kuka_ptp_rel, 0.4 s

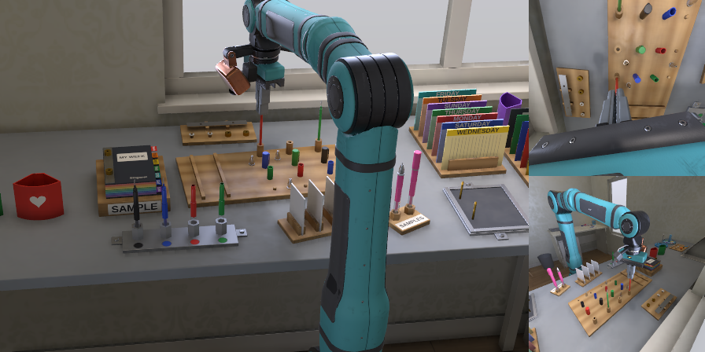R joints -27 -2 105 0 78 -100, 567 262 137, 0 0 -100, -79 -61 0, 2. Camera -1189 -23 1047, 84 13 -52, 17 -98 3

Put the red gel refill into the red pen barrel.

PTP_REL {A1 -0.96, A2 -1.71, A3 -3.95, A4 0.00, A5 5.30, A6 1.47}
GRIP(0.4)
